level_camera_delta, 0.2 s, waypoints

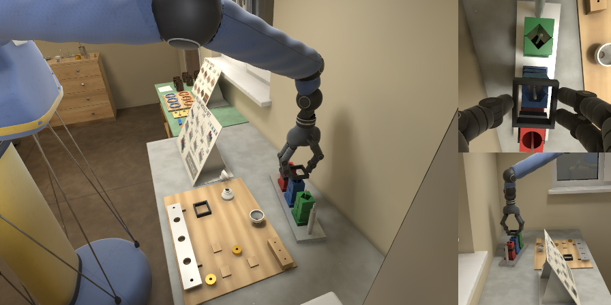R 228 554 731, -1 100 -1, -99 -1 -12, 53, tips 0 -38 177, 15 37 178, -15 38 178. Base. Camera 1471, -2 54 84, 100 4 0

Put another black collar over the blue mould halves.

R502518498500500499486t500506499i500496499m500495499 B500500500
